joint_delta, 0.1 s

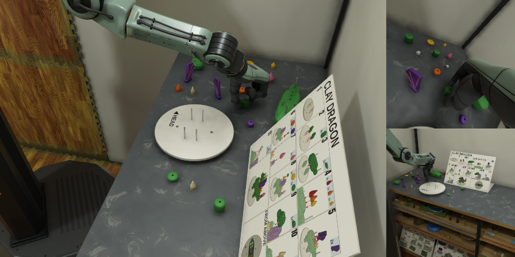R joints 32 33 44 33 -55 -62, 681 -256 29, 0 0 -100, 97 26 0, 21, tips 20 28 149, 20 84 150, 8 52 89, -13 49 80. Torso joints 778. Base. Camera 251 -992 715, 24 68 -69, 94 -34 -1

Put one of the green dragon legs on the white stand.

R500500501500500500496t500504500i500497500m500500500r500500500 B500500500
